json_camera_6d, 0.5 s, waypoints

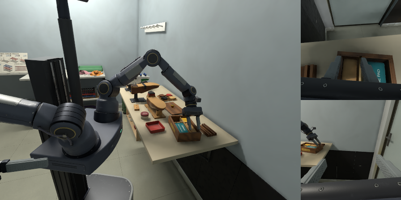R -232 160 284, 95 -1 32, 32 22 -92, 110. L 257 162 856, 6 95 -32, -99 1 -14, 43. Base. Camera 1358, 5 -92 -38
{"right": {"position": [-0.232, 0.160, 0.284], "rotation": [0.062, -0.974, -0.216, 0.316, 0.224, -0.922], "gripper": 0.110}, "left": {"position": [0.257, 0.162, 0.856], "rotation": [0.134, -0.320, -0.938, -0.989, 0.010, -0.145], "gripper": 0.043}, "base": [0.000, 0.000, 0.000]}

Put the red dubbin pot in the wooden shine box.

{"right": {"position": [-0.232, 0.160, 0.284], "rotation": [0.061, -0.975, -0.215, 0.316, 0.223, -0.922], "gripper": 0.110}, "left": {"position": [0.258, 0.159, 0.855], "rotation": [0.133, -0.319, -0.938, -0.990, 0.012, -0.144], "gripper": 0.043}, "base": [0.000, 0.000, 0.000]}
